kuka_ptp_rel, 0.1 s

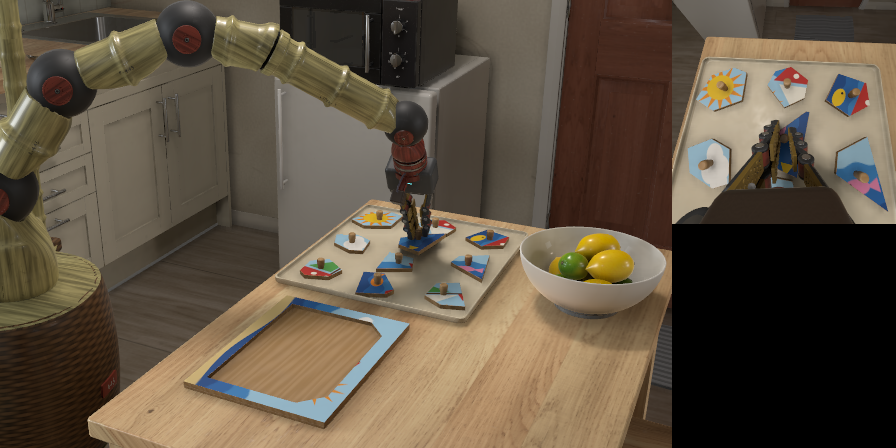R joints -19 34 25 60 30 51 -79, 735 358 54, 7 43 -90, 99 -15 0, 13. Torso joints 31. Base. Camera 903 -1303 743, -19 91 -38, 98 20 0

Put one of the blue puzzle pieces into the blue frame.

PTP_REL {A1 0.06, A2 -1.98, A3 0.41, A4 1.81, A5 -0.42, A6 -1.50, A7 3.08}
GRIP(0.0)
